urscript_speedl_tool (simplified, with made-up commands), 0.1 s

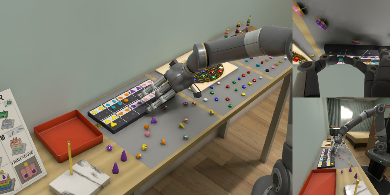R 109 899 1261, -44 83 35, -67 -5 -74, 12, tips 0 -20 158, 30 113 166, 0 16 160, -30 116 165. Base. Camera 939, 3 59 81, 100 -5 0

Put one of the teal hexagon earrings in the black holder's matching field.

speedl(in_tool([0.012, -0.004, 0.019, 0.05, 0.03, -0.14]), a=5)
rq_move(255)
set_thumb([0.000, 0.000, 0.000])
set_index([0.000, 0.000, 0.000])
set_middle([0.000, 0.000, 0.000])
set_ring([0.000, 0.000, 0.000])
set_base([0.000, 0.000, 0.00])
